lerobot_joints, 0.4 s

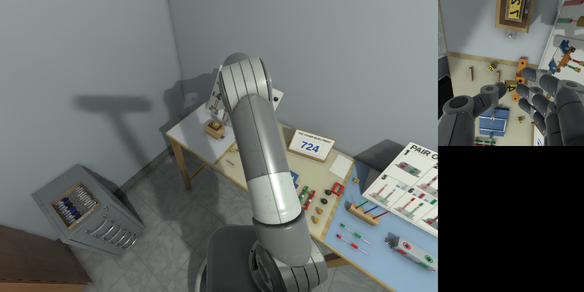R joints -20 47 -22 79 -6 72 11, 690 47 155, -6 -7 -100, 83 -56 -1, 14, tips 0 -19 175, 30 26 179, 0 18 178, -30 25 179. Torso joints 786. Base. Camera 15 155 846, 61 -2 -79, -3 -100 0
{"j1.pos": -19.9, "j2.pos": 46.8, "j3.pos": -22.1, "j4.pos": 78.9, "j5.pos": -6.0, "j6.pos": 71.8, "j7.pos": 10.8, "grip.pos": 9, "thumb_x.pos": 0.0, "thumb_y.pos": -19.3, "thumb_z.pos": 174.9, "index_x.pos": 30.3, "index_y.pos": 25.6, "index_z.pos": 178.7, "middle_x.pos": 0.0, "middle_y.pos": 18.2, "middle_z.pos": 178.2, "ring_x.pos": -30.3, "ring_y.pos": 25.4, "ring_z.pos": 178.7, "t1.pos": 785.9, "forward.pos": 0.0, "left.pos": 0.0, "turn_left.pos": 0.0}

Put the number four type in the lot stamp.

{"j1.pos": -22.3, "j2.pos": 58.5, "j3.pos": -21.8, "j4.pos": 55.8, "j5.pos": -9.0, "j6.pos": 86.1, "j7.pos": 16.8, "grip.pos": 0, "thumb_x.pos": 0.0, "thumb_y.pos": -14.9, "thumb_z.pos": 173.1, "index_x.pos": 30.3, "index_y.pos": 25.1, "index_z.pos": 178.7, "middle_x.pos": 0.0, "middle_y.pos": 11.9, "middle_z.pos": 176.1, "ring_x.pos": -30.3, "ring_y.pos": 24.9, "ring_z.pos": 178.6, "t1.pos": 785.9, "forward.pos": 0.1, "left.pos": 0.0, "turn_left.pos": 0.0}
